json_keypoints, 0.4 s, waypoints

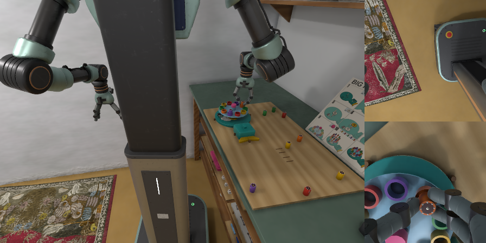R 343 -401 98, 0 0 -100, -35 -94 0, 8, tips 0 -14 145, 12 11 146, -12 13 146. L 159 281 110, 0 0 -100, -17 -99 0, 126, tips 0 75 145, 12 -74 147, -12 -74 147. Base. Camera -648 -142 608, 84 7 -54, 5 -100 -4
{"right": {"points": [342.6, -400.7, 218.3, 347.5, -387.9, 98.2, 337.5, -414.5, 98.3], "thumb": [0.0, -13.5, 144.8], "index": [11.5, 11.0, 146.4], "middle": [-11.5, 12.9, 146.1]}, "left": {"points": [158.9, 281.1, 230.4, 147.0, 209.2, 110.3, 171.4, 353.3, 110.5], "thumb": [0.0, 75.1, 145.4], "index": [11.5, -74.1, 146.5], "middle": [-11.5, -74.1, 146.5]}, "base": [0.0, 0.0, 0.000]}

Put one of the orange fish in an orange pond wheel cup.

{"right": {"points": [342.1, -400.7, 216.6, 348.4, -384.3, 96.6, 335.7, -417.8, 96.7], "thumb": [0.0, -17.7, 144.9], "index": [11.5, 15.4, 146.3], "middle": [-11.5, 17.4, 146.3]}, "left": {"points": [159.0, 280.9, 230.5, 147.0, 209.1, 110.3, 171.4, 353.1, 110.6]}}
